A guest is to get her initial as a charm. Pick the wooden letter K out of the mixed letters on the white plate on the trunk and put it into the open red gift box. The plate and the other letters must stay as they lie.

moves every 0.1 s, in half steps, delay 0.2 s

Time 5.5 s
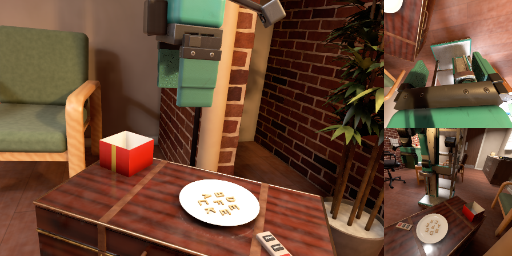C518 R500518335500600500531500405094e434449298

hold
R503504514500498500500
R509512536501492497500
R516524565502486495500
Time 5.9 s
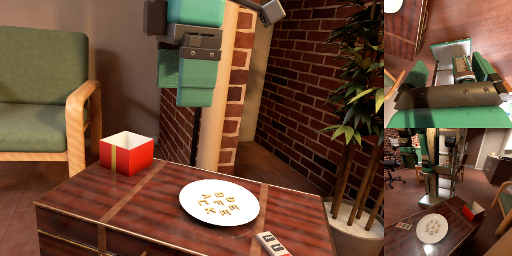C518 R500518335500600500531500405094e434449298

R518532584503484494491
R516536601505482493500
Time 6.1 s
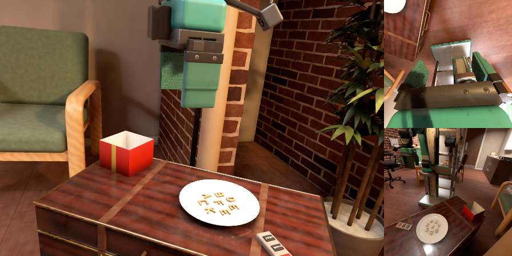C518 R501519339501600500534500406094e436449300

R511534604505480493479
R505534607504480491500
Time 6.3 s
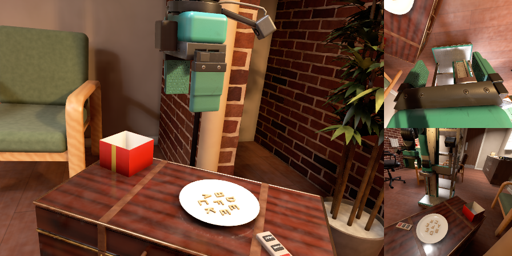C518 R503522346503600501538500407094e440451304

R500534606504480491486
R493534605505480493500
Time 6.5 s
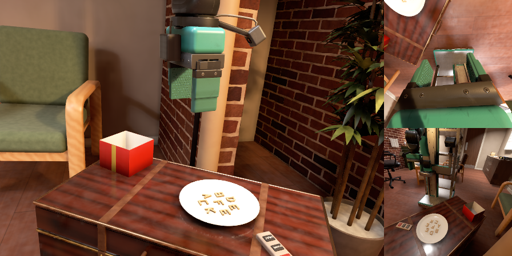C518 R504526360506600503546500411073e443453309

R488534605506482494487
R485532607506482494500
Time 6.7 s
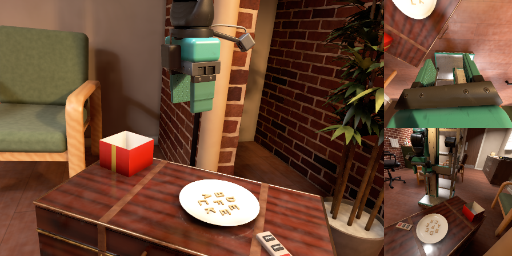C518 R504529368508600504550499414059e446456315

R480532608506482494490
R476532603505482493500
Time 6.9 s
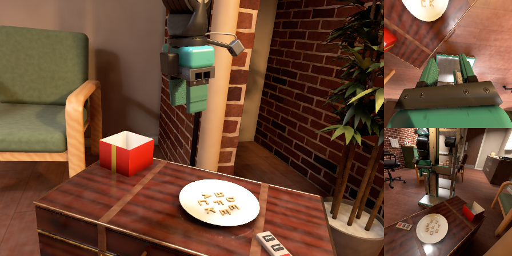C518 R503533381510599507557500418046e448459321

R470532602506482494494
R466530602506482494500
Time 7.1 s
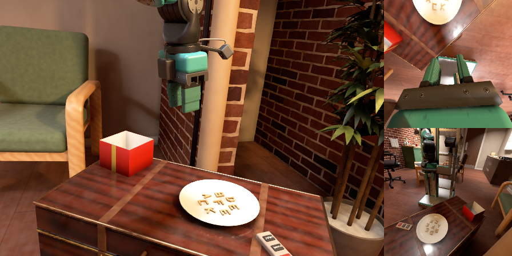C518 R502536389511599509561500421036e449462328

R462528600506482494500
R457530598506484494500
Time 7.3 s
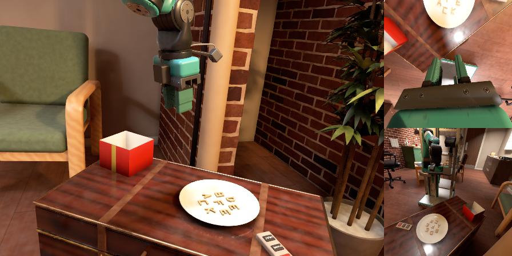C518 R498540402513599512567500426030e449466334

R453530596506484494500
R449528593507484496500
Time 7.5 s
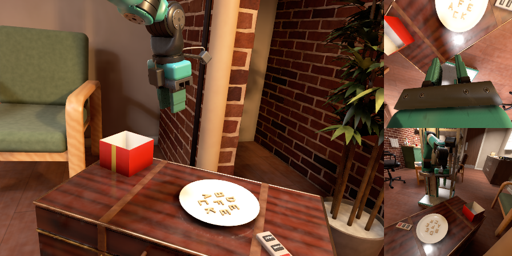C518 R495542410514598513571500429030e448470340

R446526591507484496500
R442528593505484497500
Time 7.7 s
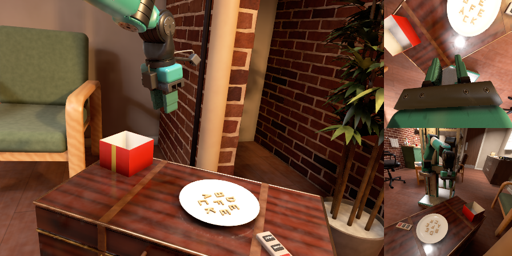C518 R489546422515597516575499434030e447475346

R439528587505484497500
R436528587507484496500
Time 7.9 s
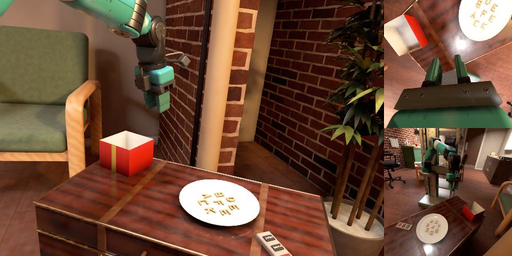C518 R483548432515597519579500439030e445480352

R433526584507484496500
R439524571505486497500
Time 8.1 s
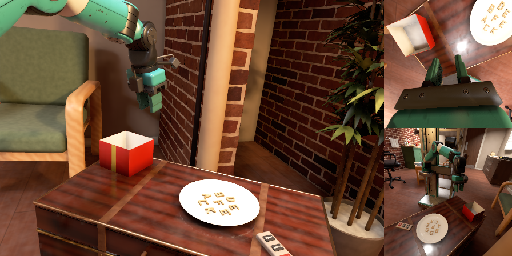C518 R478551439515597521582500442030e443486357

R448520555505490497500
R467512535503494498500
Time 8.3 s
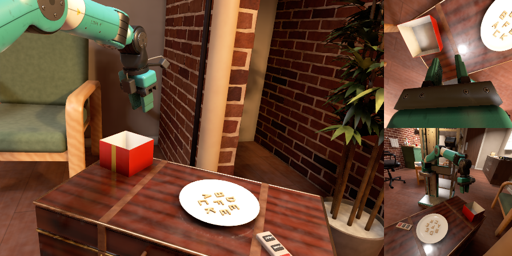C518 R472553447515596524585500447030e440492363

R486506515
hold
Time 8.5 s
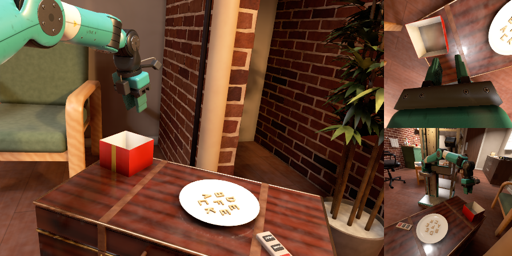C518 R465556454515595526587500451030e437498366

R500498500
hold
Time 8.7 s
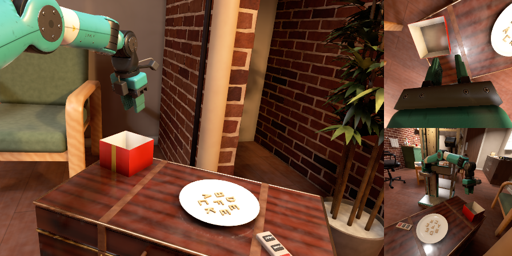C518 R464556455515595527587500451030e436500367

R500504500
R500516500e500516500
R500534500e500534500
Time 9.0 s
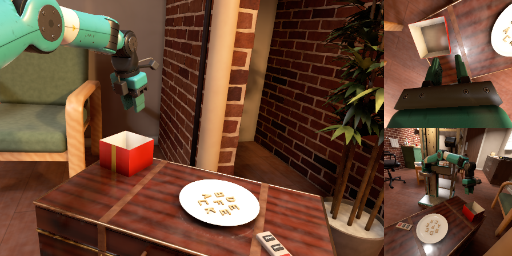C518 R464556455515595527587500451030e436500367

R500550500e500546500
R500554500e500544500
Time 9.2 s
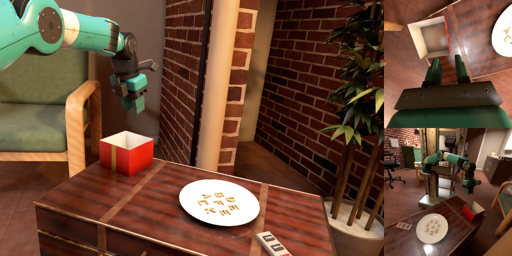C518 R464559455515595527587500451030e436501368

R500546500e500542500
R500540500e500540500
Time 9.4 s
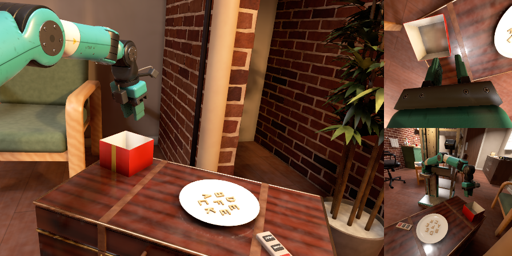C518 R464564455515595527587500451030e436506368

R500538500e500540500
R500540500e500540500
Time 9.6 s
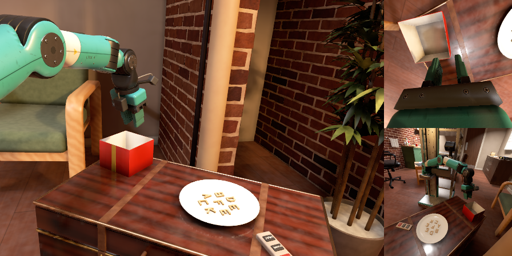C518 R464569455515595527587500451030e436510368

R500538500e500538500
R500536500e500538500
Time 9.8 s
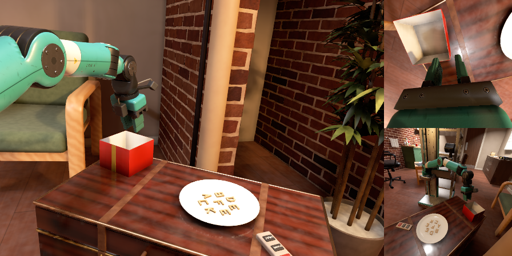C518 R464573455515595527587500451030e436514368

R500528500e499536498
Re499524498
